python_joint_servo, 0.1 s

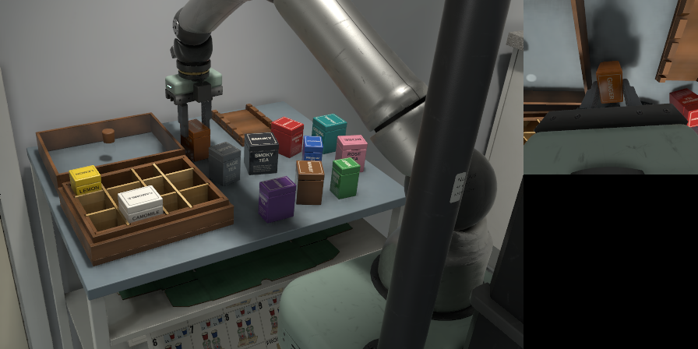R joints -22 48 -19 79 17 57 -7, 648 106 65, 0 -1 -100, 11 -99 1, 41. Torso joints 476. Base. Camera -416 553 620, 75 -44 -50, -48 -88 4
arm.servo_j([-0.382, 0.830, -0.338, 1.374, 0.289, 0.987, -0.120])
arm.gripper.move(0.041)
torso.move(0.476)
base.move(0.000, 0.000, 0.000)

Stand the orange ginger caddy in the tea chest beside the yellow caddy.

arm.servo_j([-0.384, 0.805, -0.343, 1.365, 0.280, 1.021, -0.113])
arm.gripper.move(0.030)
